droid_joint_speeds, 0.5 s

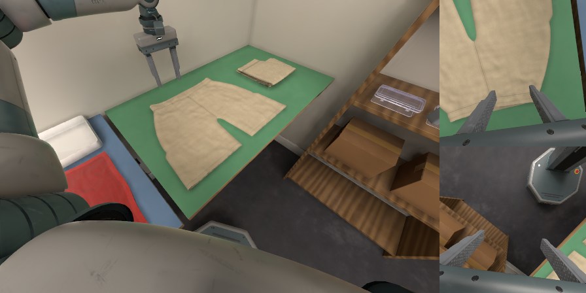R joints -9 126 27 115 -52 87 -145, 435 -405 318, 0 0 -100, 0 100 0, 128. L joints 116 49 -113 90 -73 87 -90, 636 365 175, 0 -1 -100, -80 60 0, 75. Torso joints 585. Base. Head 14 54. Camera 125 18 520, 56 14 -82, 25 -97 0

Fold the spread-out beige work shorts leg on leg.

[0.00, 0.00, 0.00, 0.00, 0.00, 0.00, 0.00, 0.00, -0.14, 0.16, -0.09, -0.09, -0.13, -0.14, -0.14, 0.52, -0.001, 0.000, 0.000, 0.000, 0.00, 0.00]
